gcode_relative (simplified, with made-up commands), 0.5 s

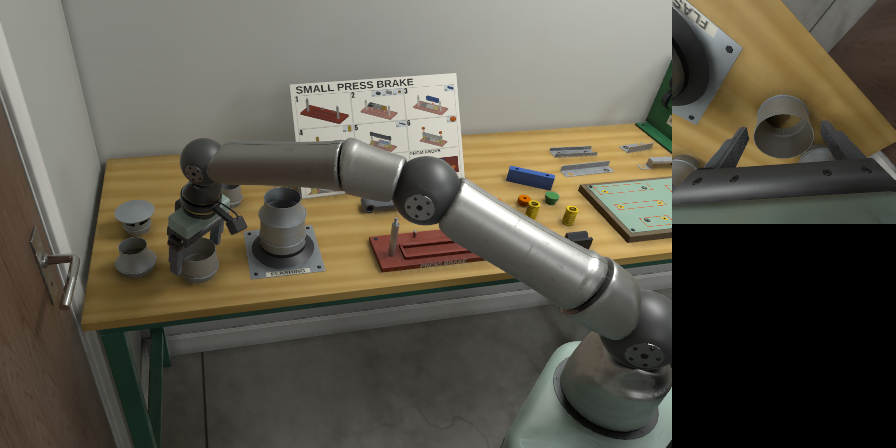R 758 230 48, 20 2 -98, -9 100 0, 96. Base. Camera 85 750 777, 45 -65 -62, -80 -60 5

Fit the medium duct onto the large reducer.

G91 G1 X0.3 Y0.0 Z-13.2
